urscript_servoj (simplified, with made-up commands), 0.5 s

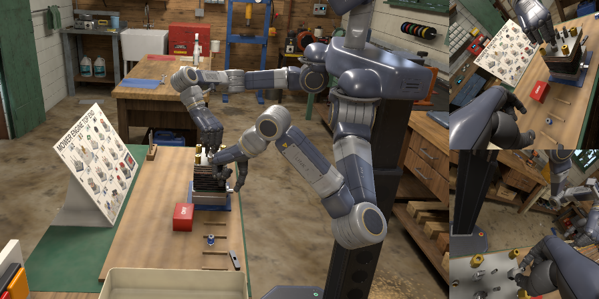R joints 11 81 -74 65 112 -96 -80, 444 27 216, 0 0 -100, -73 68 0, 1, tips 15 35 124, 16 58 126, 6 43 74, -10 40 66, -21 39 59. L joints 79 55 -60 121 74 -94 -9, 395 268 223, 0 0 -100, -82 57 0, 19, tips 14 -24 124, 15 -72 125, 6 -44 74, -10 -40 66, -21 -39 60. Torso joints 643. Base. Camera 456 1158 722, -4 -91 -41, -100 2 6
right: servoj([0.1894, 1.4197, -1.2851, 1.1357, 1.9585, -1.6727, -1.3935])
right: rq_move(252)
right: set_thumb([0.015, 0.035, 0.124])
right: set_index([0.016, 0.058, 0.126])
right: set_middle([0.006, 0.043, 0.074])
right: set_ring([-0.010, 0.040, 0.066])
right: set_little([-0.021, 0.039, 0.059])
left: servoj([1.3838, 0.9542, -1.0464, 2.1059, 1.2966, -1.6345, -0.1491])
left: rq_move(205)
left: set_thumb([0.014, -0.024, 0.124])
left: set_index([0.015, -0.072, 0.125])
left: set_middle([0.006, -0.044, 0.074])
left: set_ring([-0.010, -0.040, 0.066])
left: set_little([-0.021, -0.039, 0.060])
set_torso([0.643])
set_base([0.000, 0.000, 0.0000])

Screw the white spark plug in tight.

right: servoj([0.4649, 1.4095, -1.3697, 1.5963, 1.6798, -1.1854, -0.4387])
right: rq_move(255)
right: set_thumb([0.018, 0.050, 0.119])
right: set_index([0.019, 0.043, 0.120])
right: set_middle([0.006, 0.044, 0.069])
right: set_ring([-0.009, 0.040, 0.060])
right: set_little([-0.020, 0.040, 0.055])
left: servoj([1.3828, 0.9551, -1.0453, 2.1047, 1.2981, -1.6345, -0.1489])
left: set_thumb([0.015, -0.024, 0.124])
left: set_index([0.015, -0.071, 0.126])
set_base([0.000, 0.000, 0.0002])
